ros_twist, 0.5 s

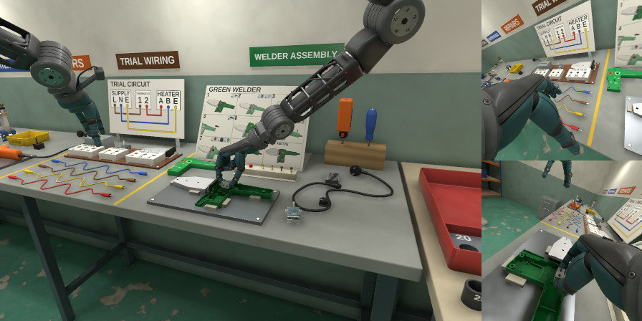R 189 -33 43, -13 27 -95, 52 84 16, 10, tips 15 29 124, 15 64 125, 6 45 63, -10 43 56. L 222 300 194, 5 -14 -99, -97 -25 -1, 96, tips 15 12 123, 21 -106 124, 4 -106 125, -13 -107 122. Base. Camera -571 6 399, 93 -10 -36, -13 -99 -4

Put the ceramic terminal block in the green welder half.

right_twist: {linear: {x: 0.000, y: 0.003, z: -0.006}, angular: {x: 0.02, y: 0.00, z: 0.05}}
right_gripper: {position: 0.000}
right_thumb: {thumb_x: 0.000, thumb_y: 0.000, thumb_z: 0.000}
right_index: {index_x: 0.000, index_y: 0.000, index_z: 0.000}
right_middle: {middle_x: 0.000, middle_y: 0.000, middle_z: 0.000}
right_ring: {ring_x: 0.000, ring_y: 0.000, ring_z: 0.000}
left_twist: {linear: {x: 0.000, y: 0.000, z: 0.000}, angular: {x: 0.00, y: 0.00, z: 0.00}}
left_gripper: {position: 0.096}
left_thumb: {thumb_x: 0.000, thumb_y: 0.000, thumb_z: 0.000}
left_index: {index_x: 0.000, index_y: 0.000, index_z: 0.000}
left_middle: {middle_x: 0.000, middle_y: 0.000, middle_z: 0.000}
left_ring: {ring_x: 0.000, ring_y: 0.000, ring_z: 0.000}
cmd_vel: {linear: {x: 0.000, y: 0.000}, angular: {z: 0.000}}
